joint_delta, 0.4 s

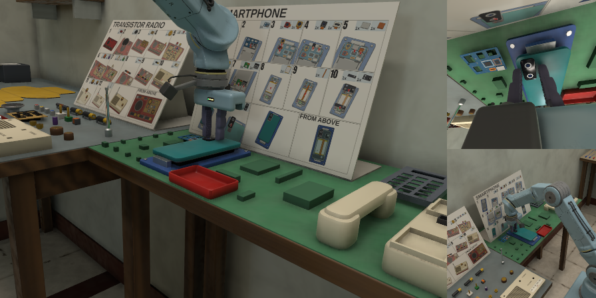R joints 10 40 7 86 -23 64 -19, 631 -58 41, 0 0 -100, 0 -100 0, 26. Torso joints 388. Camera 104 -597 222, 70 66 -28, 69 -72 4

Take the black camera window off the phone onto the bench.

R503501500501501497498490
